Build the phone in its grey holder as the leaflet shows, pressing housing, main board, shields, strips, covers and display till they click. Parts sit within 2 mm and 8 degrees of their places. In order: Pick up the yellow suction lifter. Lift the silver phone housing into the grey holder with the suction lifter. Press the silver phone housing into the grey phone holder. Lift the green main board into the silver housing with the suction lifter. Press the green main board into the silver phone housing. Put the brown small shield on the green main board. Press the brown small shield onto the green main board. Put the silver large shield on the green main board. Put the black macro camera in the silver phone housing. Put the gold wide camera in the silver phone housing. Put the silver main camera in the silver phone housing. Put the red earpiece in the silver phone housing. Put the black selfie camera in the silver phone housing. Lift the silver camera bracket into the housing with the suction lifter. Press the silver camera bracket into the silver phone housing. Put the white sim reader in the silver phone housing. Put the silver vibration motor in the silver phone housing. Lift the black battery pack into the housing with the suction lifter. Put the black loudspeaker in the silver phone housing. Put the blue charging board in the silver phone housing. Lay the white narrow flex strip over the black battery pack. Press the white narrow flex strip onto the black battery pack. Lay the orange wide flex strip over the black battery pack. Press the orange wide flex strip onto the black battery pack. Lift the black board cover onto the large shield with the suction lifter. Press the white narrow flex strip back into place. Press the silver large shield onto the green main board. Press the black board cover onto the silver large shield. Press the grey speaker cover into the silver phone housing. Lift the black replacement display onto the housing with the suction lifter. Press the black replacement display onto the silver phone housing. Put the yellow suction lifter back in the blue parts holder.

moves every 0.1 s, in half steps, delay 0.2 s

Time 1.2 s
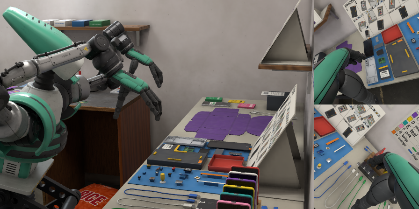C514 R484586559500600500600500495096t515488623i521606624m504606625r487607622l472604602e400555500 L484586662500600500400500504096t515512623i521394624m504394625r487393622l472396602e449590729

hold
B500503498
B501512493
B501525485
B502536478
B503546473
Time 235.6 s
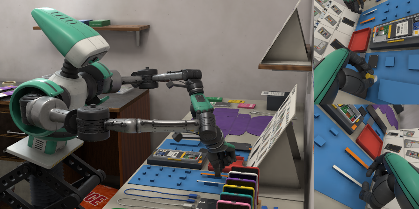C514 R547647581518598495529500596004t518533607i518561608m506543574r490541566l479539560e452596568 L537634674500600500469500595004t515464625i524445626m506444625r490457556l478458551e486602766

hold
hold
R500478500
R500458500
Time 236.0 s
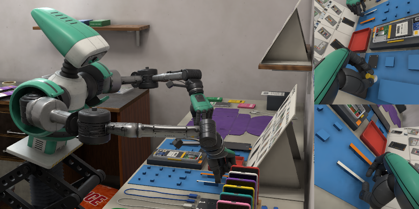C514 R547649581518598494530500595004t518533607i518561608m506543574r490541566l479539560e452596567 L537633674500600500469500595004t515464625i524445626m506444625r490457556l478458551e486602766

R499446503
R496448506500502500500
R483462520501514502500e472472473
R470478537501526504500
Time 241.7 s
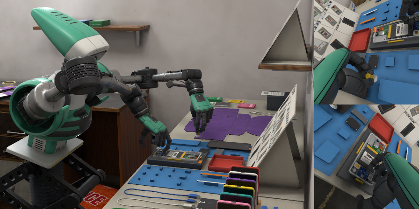C514 R495642642489599503595512471042t515508619i515586619m506544574r490541566l479539560e445560573 L537633674500600500469500595004t515464625i524445626m506444625r490457556l478458551e486602766

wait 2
R498500501
R498502501
hold
R498502501
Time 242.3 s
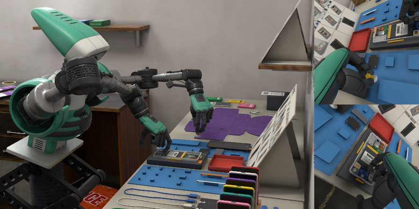C514 R495643642489599503595512471042t515508619i515586619m506544574r490541566l479539560e445560573 L537633674500600500469500595004t515464625i524445626m506444625r490457556l478458551e486602766

R498502501
R498502501
R498502501
hold
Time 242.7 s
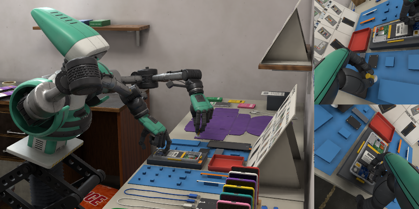C514 R494643642489599503595512471042t515508619i515586619m506544574r490541566l479539560e445560574 L537633674500600500469500595004t515464625i524445626m506444625r490457556l478458551e486602766

R496500501
R496500501
R498502501
R498502501
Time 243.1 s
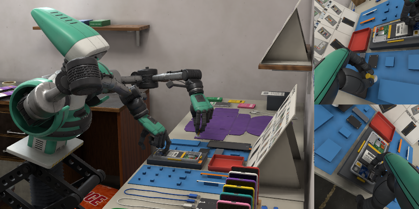C514 R494644642489599503595512471042t515508619i515586619m506544574r490541566l479539560e445561574 L537633674500600500469500595004t515464625i524445626m506444625r490457556l478458551e486602766

R496502501
hold
hold
Ri500499501
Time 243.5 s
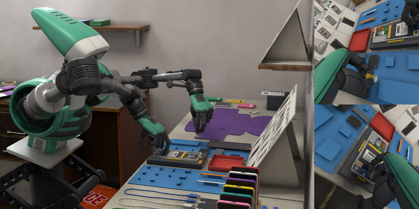C514 R494644642489599503595511471043t515508619i515587619m506544574r490541566l479539560e445561574 L537633674500600500469500595004t515464625i524445626m506444625r490457556l478458551e486602766

hold
Ri500498501
R497502499
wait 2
R498496501
R498490501i500497500
R498486501
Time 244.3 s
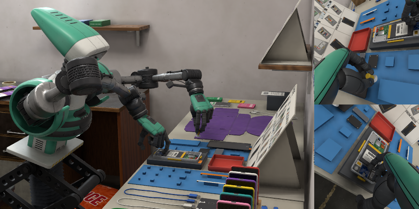C514 R494644642489599503595511471043t515508619i515587620m506544574r490541566l479539560e445560574 L537634674500600500469500595004t515464625i524445626m506444625r490457556l478458551e486602766

R498486501
hold
R500496500
hold
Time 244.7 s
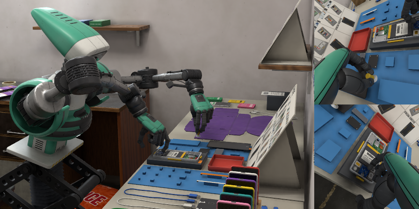C514 R493641642489599503595512471042t515508619i515587620m506544574r490541566l479539560e444560573 L537633674500600500469500595004t515464625i524445626m506444625r490457556l478458551e486602766

Ri500498499
R498498501
R500490500500494500500
R503482501501486497500
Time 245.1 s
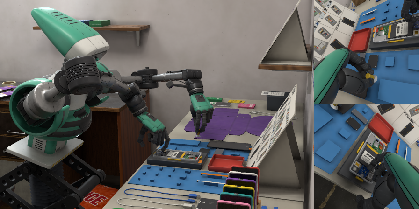C514 R493641642489599503595512471042t515508619i515586620m506544574r490541566l479539560e444560573 L537634674500600500469500595004t515464625i524445626m506444625r490457556l478458551e486602766

R505486503503478497500i500500501
R505494503503470495500i500502501
R507498502503466495500e484512476
R509500501503464495500i500501500
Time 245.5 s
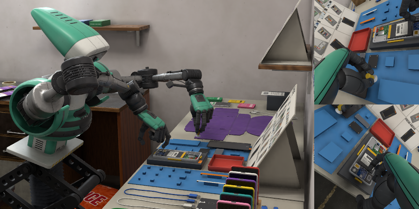C514 R494639642490599503597511480041t515508619i515584619m506544574r490541566l479539560e442560571 L537633674500600500469500595004t515464625i524445626m506444625r490457556l478458551e486602766

R509500501504464494500
R507500502504466494500e481512474
R507500502504466494500
R507498502504466492500
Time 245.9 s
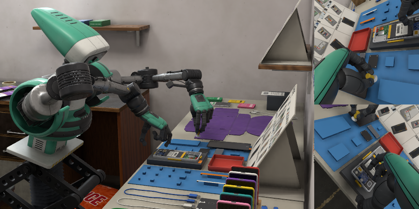C514 R496639643493600503600507507042t515508619i515586620m506544574r490541566l479539560e439563565 L537634674500600500469500595004t515464625i524445626m506444625r490457556l478458551e486602766

R508500504504464494500
R509500501503464495500
R509498501503466495500
R507498502504466494500e489512487
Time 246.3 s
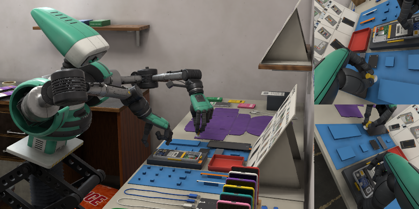C514 R498639643496600504593502536042t515508619i515586620m506544574r490541566l479539560e436568560 L537633674500600500469500595004t515464625i524445626m506444625r490457556l478458551e486602766

R507500502504464494500
R507500502504464494500
R508500504504466494500
R509500501502466493500
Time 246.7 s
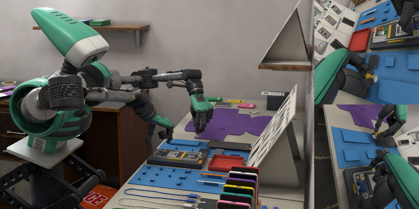C514 R500639644499600505581498559042t515508619i515586620m506544574r490541566l479539560e435571558 L537633674500600500469500595004t515464625i524445626m506444625r490457556l478458551e486602766

R509498501502464493500 Lt501488496m500503499
R507498502504464494500e508526498
R507500502504464494500
R507500502503464495500
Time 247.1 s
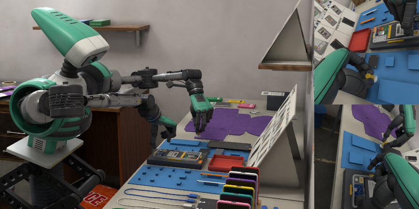C514 R501639644501600507565494576042t515508619i515586620m506544574r490541566l479539560e435576556 L537633674500600500469500595004t515464625i524445626m506444625r490457556l478458551e486602766

R507500502503466495500
R507500502503468495500
R507504502503474495500
R504506501501482497500
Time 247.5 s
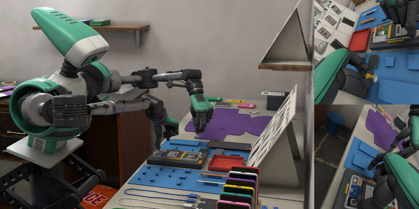C514 R503639645503599510540489591042t515508619i515586620m506544574r490541566l479539560e438584556 L537634674500600500469500595004t515463625i524445626m506444626r490457556l478458551e486602766

hold
R500500500502498499500
hold
R500498500500500500500
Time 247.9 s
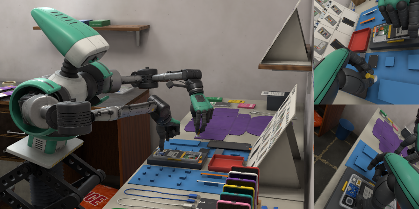C514 R504640645503599511529488595042t515508619i515586620m506544574r490541566l479539560e440587557 L537634674500600500469500595004t515463625i524445626m506444626r490457556l478458551e486602766

hold
hold
hold
hold
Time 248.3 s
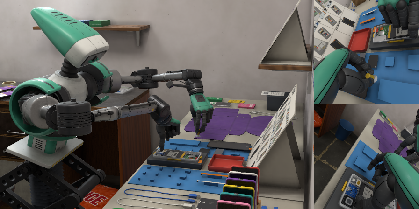C514 R504640645503599512529488595042t515508619i515586620m506544574r490541566l479539560e439587557 L537633674500600500469500595004t515463625i524445626m506444626r490457556l478458551e486602766

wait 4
R500504500
R500510500
R500512500
R500508500
R500504500
hold
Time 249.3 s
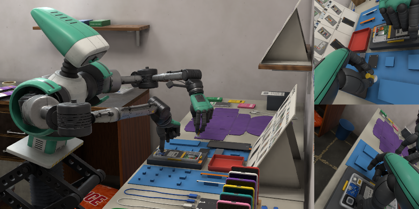C514 R504642645503599512529488595042t515508619i515586620m506544574r490541566l479539560e440588557 L537634674500600500469500595004t515463625i524445626m506444626r490457556l478458551e486602766

hold
hold
R498502501
R498504501e501490502
R498504501e503494503
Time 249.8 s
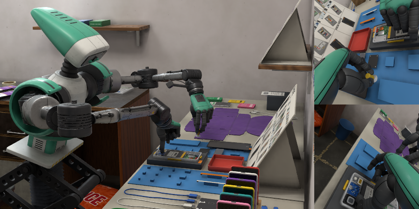C514 R504642645503599512529488595042t515508619i515586620m506544574r490541566l479539560e440588557 L537633674500600500469500595004t515463625i524445626m506444626r490457556l478458551e486602766

R498502501
hold
R500500500
hold
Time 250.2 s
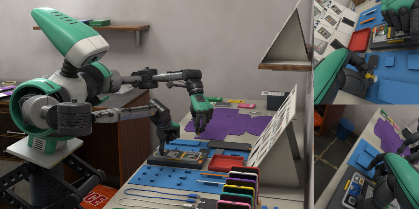C514 R504643645503599512529488595042t515508619i515586620m506544574r490541566l479539560e440588557 L537633674500600500469500595004t515463625i524445626m506444626r490457556l478458551e486602766

hold
hold
R500500500
hold
R501502502
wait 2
R501502502
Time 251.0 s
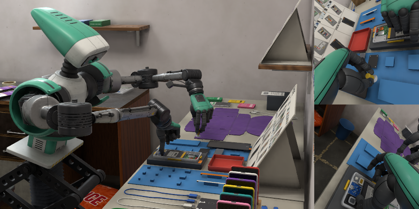C514 R504643646503599512529488595042t515507619i515586620m506544574r490541566l479539560e440588557 L537633674500600500469500595004t515463625i524445626m506444626r490457556l478458551e486602766

hold
R499500503 Lt502489497m500505498
R499500503
hold
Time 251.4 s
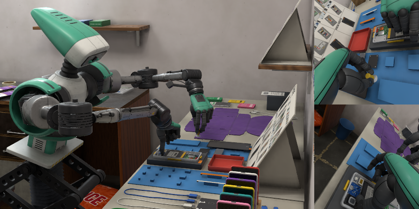C514 R504643646503599512529488595042t515507619i515586620m506544574r490541566l479539560e440588557 L537633674500600500469500595004t515463625i524445626m506444626r490457556l478458551e486602766

R501500504t501500499
hold
hold
hold
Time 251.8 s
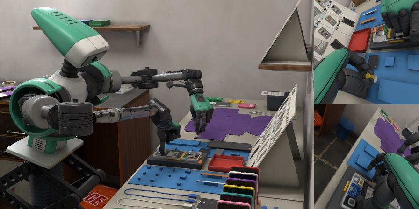C514 R504643646503599512529488595042t515508618i515586620m506544574r490541566l479539560e441588557 L537633674500600500469500595004t515464625i524445626m506444625r490457556l478458551e486602766

R499500503t500500501
hold
R501500502
R501500502
R501502502
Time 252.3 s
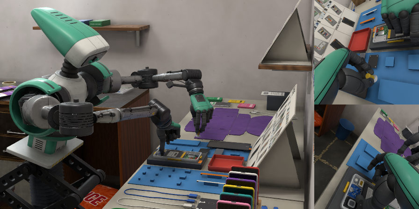C514 R504644647503599512529488595042t515507619i515586620m506544574r490541566l479539560e441588558 L537633674500600500469500595004t515464625i524445626m506444625r490457556l478458551e486602766

R501502502
hold
R499500503
hold
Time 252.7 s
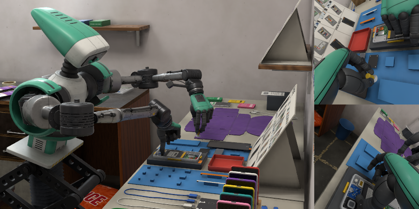C514 R505644647503599512529488595042t515507619i515586620m506544574r490541566l479539560e441588558 L537633674500600500469500595004t515464625i524445626m506444625r490457556l478458551e486602766

hold
R500500500
hold
R500496500
R500490500t500500499
R500486500
R498486501
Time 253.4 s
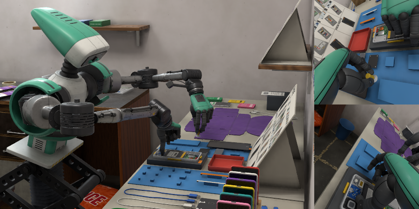C514 R505644647503599512529488595042t515507619i515586620m506544574r490541566l479539560e441588558 L537634674500600500469500595004t515464625i524445626m506444625r490457556l478458551e486602766

R498490501
R500494500t500500501
hold
hold
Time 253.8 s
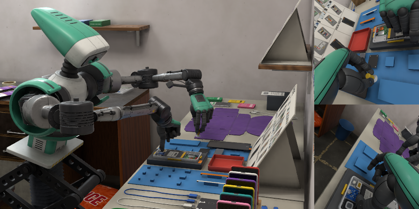C514 R505641647503599512529488595042t515507618i515586620m506544574r490541566l479539560e441587558 L537633674500600500469500595004t515464625i524445626m506444625r490457556l478458551e486602766

hold
R504482492t500505493i500495492
R510466480497500499500t501511488i501489488
R529472453494500496500t501511489i501489490
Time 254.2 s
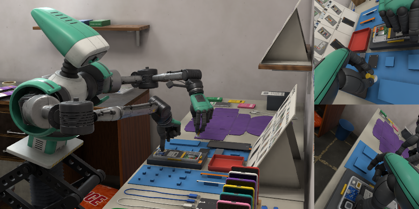C514 R505640647503599512529488595040t515508618i515584618m506544574r490541566l479539560e441587558 L537634674500600500469500595004t515464625i524445626m506444625r490457556l478458551e486602766

R544490429494500496500t501510493i501490495e492500494
R552500414494500496500t501508498i501491499
R555498409494500494500t501510500i501488500
R555498411492500494500t501508500i501492500
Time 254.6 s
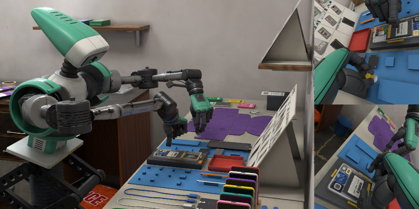C514 R514636633506599508529490595020t516522606i517571608m506544574r490541566l479539560e439587556 L537633674500600500469500595004t515464625i524445626m506444625r490457556l478458551e486602766

R555500411492500494500t501506500i501495500e506502504
R556500413491500492500t501505499i501496499
R555498411491502492500t500496499i501496498
R555500411494502494500t500504497i502488495m501500498r500500498l500500498
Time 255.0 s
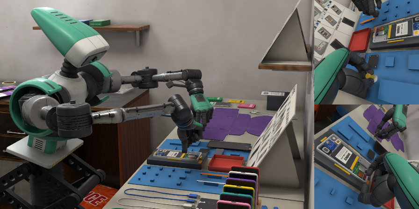C514 R526636613511599503528494596007t518531607i518563608m506543574r490541566l479539560e440588557 L537633674500600500469500595004t515464625i524445626m506444625r490457556l478458551e486601766

R555500411494500494500t500501500i500499500m501500500r500500501l501500500
R555498411491500492500m500500501r500500501l500500501e531500524
R554500413491500492500t500501501l500500501e535498531
R547514424492502494500
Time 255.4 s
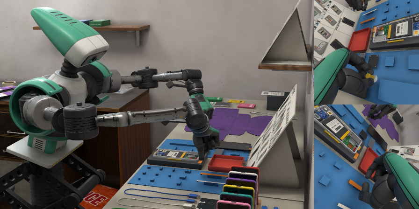C514 R537637596514599499529497596002t518532605i519556606m507543573r490540565l479539559e444590560 L537634674500600500469500595004t515464625i524445626m506444625r490457556l478458551e486602766

R537530440494502496500
R521544466
R507544489497500499500
R500528500
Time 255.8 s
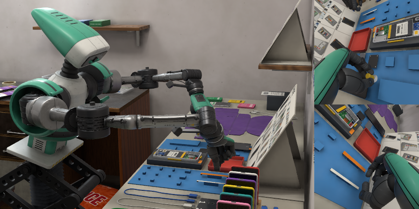C514 R547641581518598495529499596003t518533606i519560607m506543575r490541566l478539560e451592567 L537633674500600500469500595004t515464625i524445626m506444625r490457556l478458551e486602766

hold
hold
R500498500
hold
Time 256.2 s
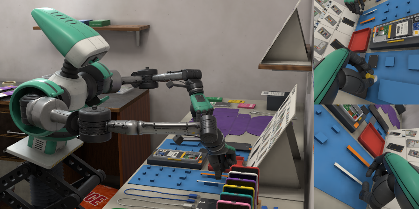C514 R547646581518598494529500596003t518533606i519560607m506543575r490541566l478539560e452595568 L537633674500600500469500595004t515464625i524445626m506444625r490457556l478458551e486602766

R500500500
R500508500
R499516498
R499522498
R500522500
R500518500
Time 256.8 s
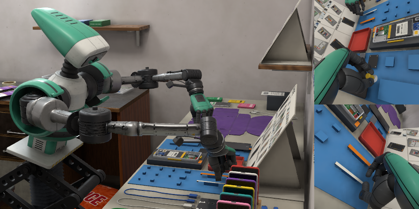C514 R547648581518598494529500596003t518533606i519560607m506543575r490541566l478539560e452596568 L537633674500600500469500595004t515464625i524445626m506444625r490457556l478458551e486602766

R500512500
R500506500
hold
hold
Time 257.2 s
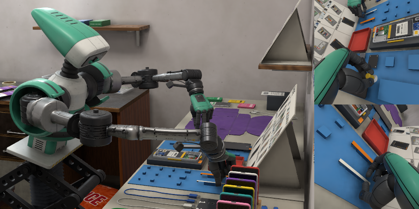C514 R547652580518598494529500596003t518533606i519560607m506543575r490541566l478539560e453598568 L537634674500600500469500595004t515464625i524445626m506444625r490457556l478458551e486602766

Rt500502500i500498500
Rt500504500i500496500
Ri500496500
Rt500503500i500495500 Lt501489496i498507497
Rt500502500i501495500
Rt500502500
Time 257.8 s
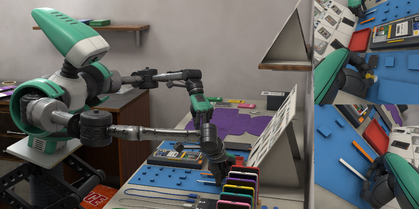C514 R547652580518598494529500596000t518536606i519557608m506543574r490541566l478539560e453598569 L537633674500600500469500595004t515464625i524445626m506444625r490457556l478458551e486602766

Rt500502500i501496500
Rt500499499i500499499
Rt500501498i500497498m500500497r500500497l501500498
hold
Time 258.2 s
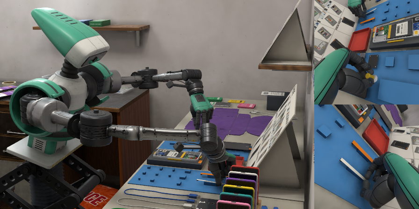C514 R547652581518598494529500596000t518537607i519554608m506543574r490541566l478539560e453598569 L537633674500600500469500595004t515464625i524444626m506444625r490457556l478458551e486602766

Rt500503499i500497499m500500497r500500497l501500497
Rm500500497r500500497
Rm500500497l500500497
R500498500m500500497r500500497
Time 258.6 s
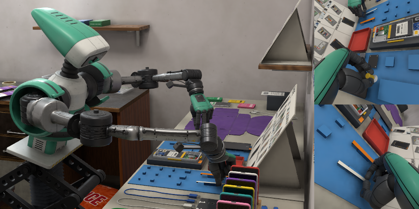C514 R547652580518598494529500596000t518537606i519552608m506543571r490540563l479539557e453598569 L537634674500600500469500595004t515464625i524444626m506444625r490457556l478458551e486602766

R501484502m500500497r500501498l500501498
R499468503
R498456501e497474497
R497452505t500503499i500497499r500501499l500501499
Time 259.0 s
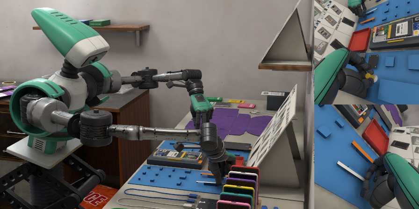C514 R547651581518598494529500596000t517537606i519552608m506544568r490540560l479539555e453598569 L537634674500600500469500595004t515464625i524444626m506444625r490457556l478458551e486602766

R490456522m500501499
R479466545
R467478567500502500500i501497498
R458492587
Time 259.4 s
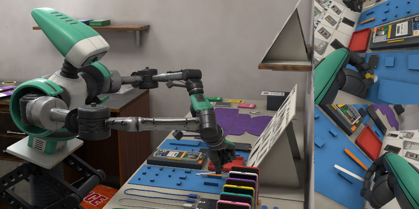C514 R546642583518598494529500596000t517538606i519551608m506544567r490542559l478541554e451593567 L537633674500600500469500595004t515464625i524444626m506444625r490457556l478458551e486602766

R457498596502502499500e471484476
R457500596
R455500594503502501500
R455500594501502502500
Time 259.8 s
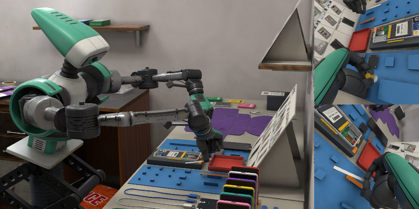C514 R538639600519598494530500595000t517538606i520551608m506545566r490542559l478541553e444589560 L537634674500600500469500595004t515464625i524444626m506444625r490457556l478458551e486602766

R457500596500502500500
R457502596502502499500e504480507
R459508589e505476509
R464514577501502502500
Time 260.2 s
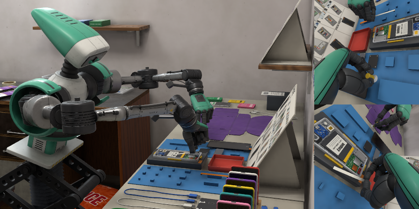C514 R529639620519598493532500595000t517538606i520551608m506545566r490542559l478541553e442586559 L537633674500600500469500595004t515464625i524444626m506444625r490457556l478458551e486602766

R477530547
R492538520502500499500
R499528503
R499510498
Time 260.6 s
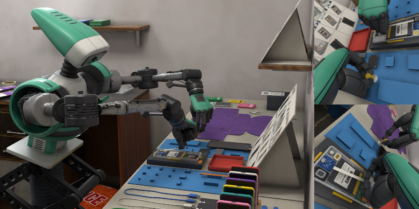C514 R521644636518598494533500594000t517538606i520551608m506545566r490542559l478541553e445584561 L537634675500600500469500595004t515464625i524444626m506444625r490457556l478458551e486602766

Lt500490497
hold
hold
R500502500499500498500
